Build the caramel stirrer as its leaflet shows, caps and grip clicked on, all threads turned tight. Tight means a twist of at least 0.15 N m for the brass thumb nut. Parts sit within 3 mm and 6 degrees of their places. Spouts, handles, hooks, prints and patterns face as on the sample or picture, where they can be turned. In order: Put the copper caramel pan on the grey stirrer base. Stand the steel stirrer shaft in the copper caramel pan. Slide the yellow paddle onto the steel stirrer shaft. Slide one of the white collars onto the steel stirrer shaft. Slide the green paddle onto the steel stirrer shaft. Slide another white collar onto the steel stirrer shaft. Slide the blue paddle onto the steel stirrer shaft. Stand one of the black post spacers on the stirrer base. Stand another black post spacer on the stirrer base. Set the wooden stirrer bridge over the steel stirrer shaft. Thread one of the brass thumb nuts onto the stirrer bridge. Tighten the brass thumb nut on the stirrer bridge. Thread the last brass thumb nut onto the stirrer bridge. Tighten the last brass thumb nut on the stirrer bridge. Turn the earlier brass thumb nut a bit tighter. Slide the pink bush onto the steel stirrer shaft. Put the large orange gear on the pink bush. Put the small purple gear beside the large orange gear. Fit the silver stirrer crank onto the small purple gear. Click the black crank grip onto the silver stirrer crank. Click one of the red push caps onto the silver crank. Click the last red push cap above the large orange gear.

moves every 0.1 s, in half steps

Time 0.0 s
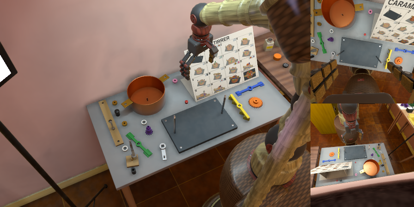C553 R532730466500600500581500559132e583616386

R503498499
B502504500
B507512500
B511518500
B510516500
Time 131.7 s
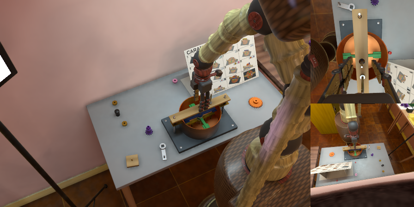C553 R534770453500600500460500592055e566618401

R454438501500496500500
R429464504498494499500
R407492505498492499500
R397510508499490502500
R397522503499490502500
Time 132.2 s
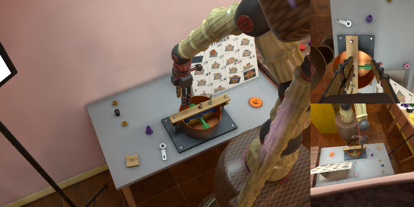C553 R511766455501600500454500589050e559618401

R400526502499490502500
R404532502501492503500
R405538505500492504500
R408546503500492504500
R412552505501492503500
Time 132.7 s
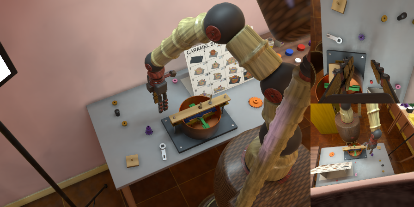C553 R484777456501600500447501585050e540629408

R412554505499492502500
R412554505499492502500
R412554503501492503500
R412554503500492504500
R412554505500492504500
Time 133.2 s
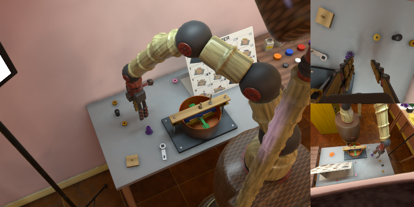C553 R459792457501600499441501581050e521646414

R413556506501492503500
R416552505501492503500
R423548503501492503500
R443534503
R467522502501496503500
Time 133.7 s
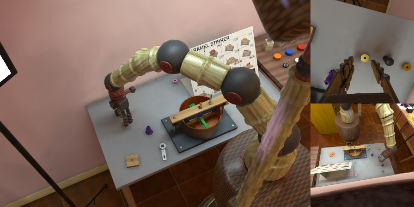C553 R439805458501600500436501577050e507664416

R487506501
hold
hold
hold
R502498501
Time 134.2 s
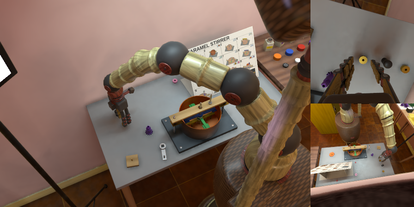C553 R438805458500600500436500577050e506666417

hold
R504496502499500502490
R504500502
R502508501
R501520503500502500500
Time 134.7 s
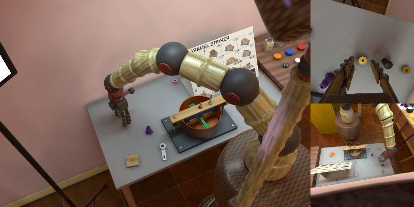C553 R438807458500600499436500577044e506667417

R501528503
R503528503
R504522502
R504514500
R503506499
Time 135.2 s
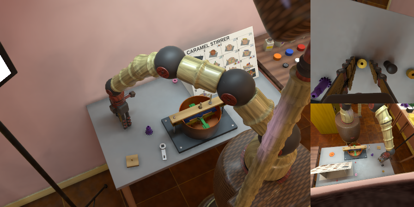C553 R438814459500600499436501577040e504672418

hold
hold
R503496499502500501483
hold
hold
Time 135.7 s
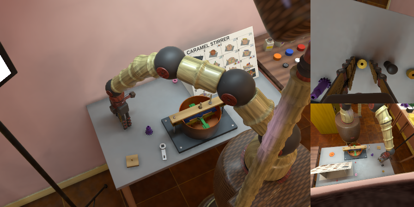C553 R438815459500600500436500577038e504673418

hold
hold
hold
R503496499500500500493
hold
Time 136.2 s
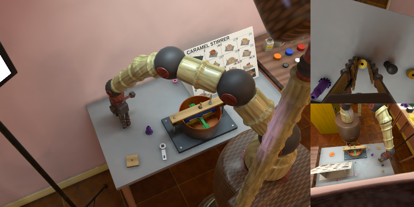C553 R438815459500600500436500577026e504673418

hold
hold
R507480499500498500500
R515464495500494500500
R537444489500482500500
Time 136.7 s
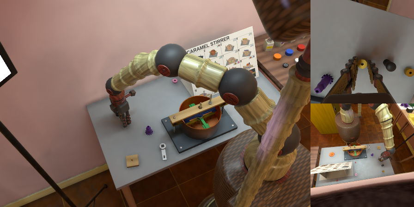C553 R439811459500600500435500576026e505669418

R562432480498468499500
R577424475498458499500
R587428471498454499500
R590432470498452499500
R588432469499452497500
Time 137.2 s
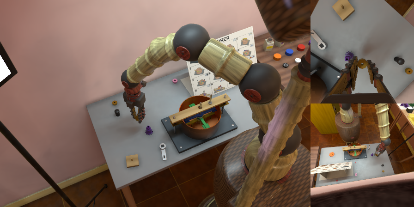C553 R461792451499600500409499542026e520647412

R587432471499452497500
R589432472499450497500
R590432470499450497500
R590430470499450497500
R592434471499450497500
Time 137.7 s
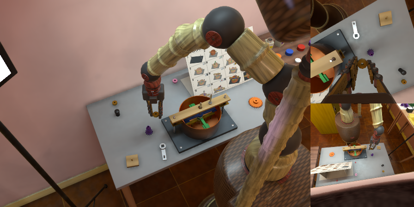C553 R482776444499600500400499502026e539627402

R593444469499450497500
R593464469499450497500
R587484471499452497500
R562502480498466499500
R537508489500480500500
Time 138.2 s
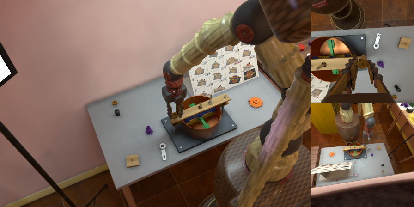C553 R504768436499600500408499462026e555618394

R517506496
hold
R503498499
hold
R503496499500500500500
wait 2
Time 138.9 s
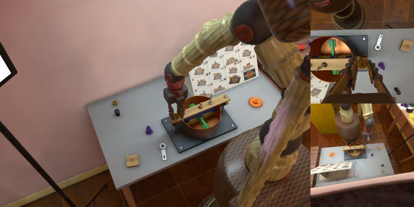C553 R506770436500600500409500458026e555618394

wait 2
R504498502
R500498504
R500498506
R499498508
R499500508
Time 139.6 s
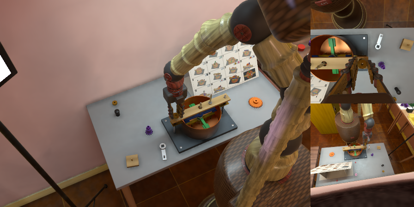C553 R505770437500600500409500458026e554618395

R496500509
R498498510
R499500508
R500502504
R501504503
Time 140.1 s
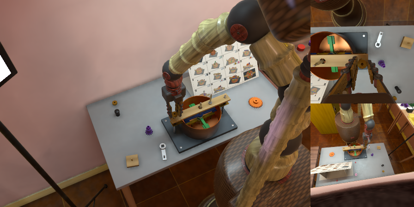C553 R504771439500600500409500458026e553620397

R502506501
R502506501
R503506499
R503508499
R503508499
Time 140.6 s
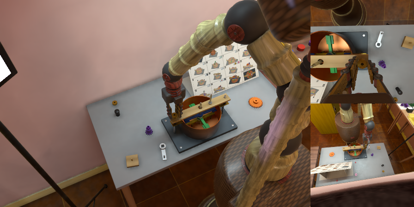C553 R504774440500600500409500458026e551621398

R504506502
R504506500
R503506499
R503496499
hold
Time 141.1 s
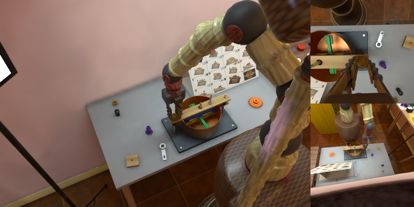C553 R504775440500600500409500458026e551622399

hold
hold
hold
hold
R503496499500522500500
R503496499500548500500
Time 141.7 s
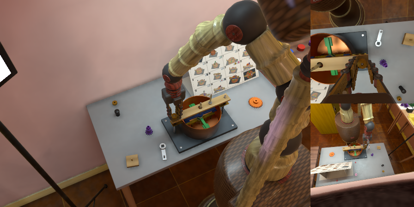C553 R504775440500600500405500469026e551621399

R503496499500574500500
R503496499500596500500
R503496499500606500500
R503496499500608500500
R503496499500608500500
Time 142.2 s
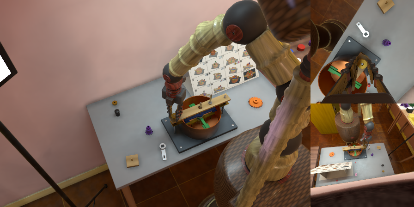C553 R504775440500600500417500556026e551621399

R503496499500608500500
R503496499500608500500
R503496499500608500500
R503496499500608500500
R503496499500608500500
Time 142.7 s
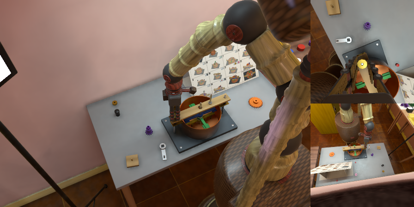C553 R504775440500600500504500600026e551621399

R503496499500608500500
R503496499500608500500
R502496501500608500500
R502496501500608500500
R502496501500608500500
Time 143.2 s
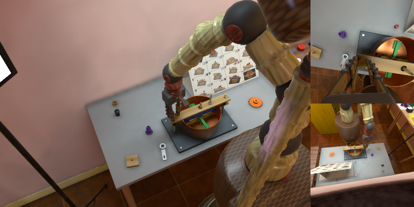C553 R504775440500600500587500550026e551621399

R502496501500608500500
R503496499500608500500
R504496500500608500500
R504496500500608500500
R504496500500608500500
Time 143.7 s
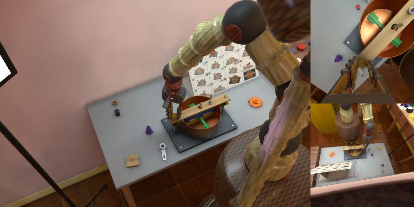C553 R504775440500600500588500453026e551621399

R504496500501606498500
R504496500501606498500
R504498500500608500500
R504498500500608500500
R504498500501608498500
